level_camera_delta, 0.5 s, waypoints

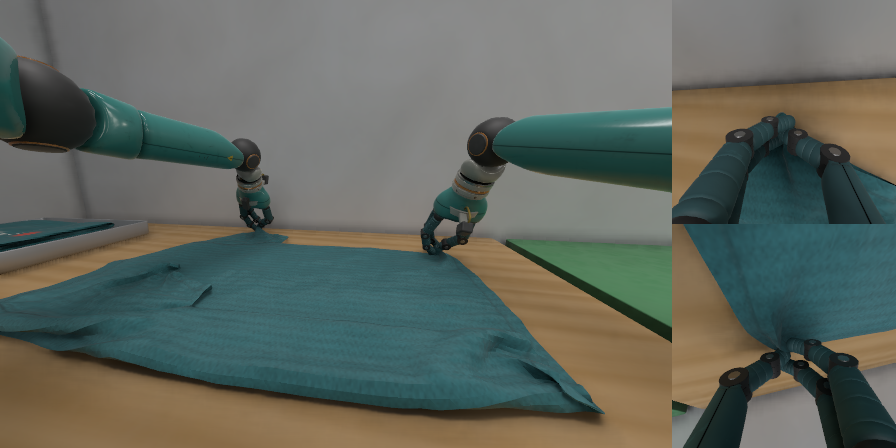R 222 157 498, -8 86 50, -97 -19 17, 0, tips 0 -1 145, 12 11 147, -12 0 146. L -226 150 690, -9 81 59, 96 23 -17, 0, tips 0 1 144, 12 4 145, -12 -6 147. Base. Head 22 12. Camera 178, 0 21 98, 100 0 0

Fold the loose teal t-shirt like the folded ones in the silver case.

R499483494500500497500t500514492i500486495m500491495 L497467484499499495500t500488494i500508496m500516493 B500500500 E500500
